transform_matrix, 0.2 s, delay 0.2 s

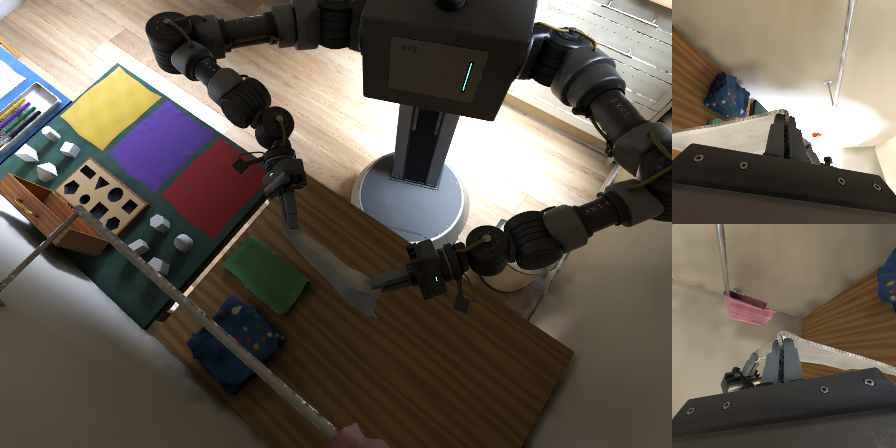R 592 -196 1194, 87 45 -22, 9 -57 -82, 3. L 668 5 1195, 51 -84 -19, -31 -38 87, 3. Base. Camera 841 38 1949, -33 -18 -93, -29 95 -8
right matrix: 0.494 0.086 0.865 0.592 -0.689 -0.568 0.450 -0.196 0.530 -0.819 -0.221 1.194; gripper: 0.003
left matrix: 0.802 -0.311 0.511 0.668 0.386 -0.382 -0.839 0.005 0.456 0.870 -0.186 1.195; gripper: 0.003
base: 0.000 0.000 0.000

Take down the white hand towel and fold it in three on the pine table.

right matrix: 0.611 -0.168 0.774 0.570 -0.737 -0.477 0.479 -0.182 0.288 -0.863 -0.415 1.200
left matrix: 0.903 -0.059 0.425 0.645 0.348 -0.478 -0.806 0.020 0.251 0.876 -0.411 1.202
